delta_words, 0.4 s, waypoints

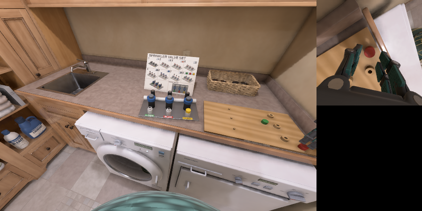R 731 486 313, -1 100 0, -89 -1 -46, 45. Base. Camera 558, 0 65 76, 100 0 0

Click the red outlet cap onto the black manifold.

R right 1 down 39 near 3 tipaway 0
